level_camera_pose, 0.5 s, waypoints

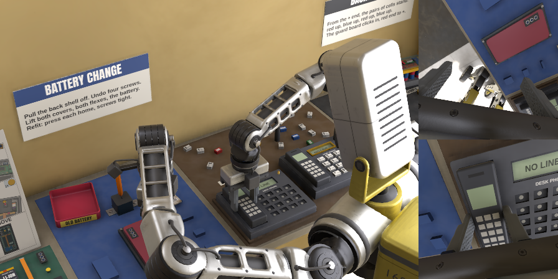R 70 1185 1309, 0 100 0, 87 0 49, 45. L -127 1049 1116, 0 100 0, 23 0 97, 110. Base. Camera 1235, -1 60 80, 100 1 0
R517796577500600500587500549045 L468762529500600500523500597110 B500500500

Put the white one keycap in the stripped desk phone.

R517794577500600500587500549055
